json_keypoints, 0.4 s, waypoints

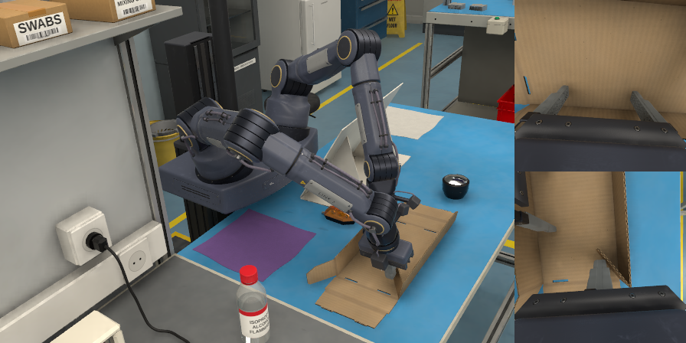R 583 -155 42, -2 34 -94, 100 4 0, 0. L 483 -19 15, 0 0 -100, 3 -100 0, 109. Base. Camera 1032 -1103 880, -59 66 -47, 77 63 -8
{"right": {"points": [585.3, -195.3, 155.3, 573.2, -155.1, 42.4, 593.2, -154.2, 42.3]}, "left": {"points": [483.6, -19.1, 134.7, 485.1, -83.2, 14.5, 481.8, 45.5, 14.9]}, "base": [0.0, 0.0, 0.000]}

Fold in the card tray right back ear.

{"right": {"points": [588.0, -193.2, 154.6, 575.7, -152.9, 41.8, 596.1, -152.0, 41.7]}, "left": {"points": [483.5, -21.7, 118.0, 485.3, -81.8, -4.5, 480.9, 48.1, 0.8]}}
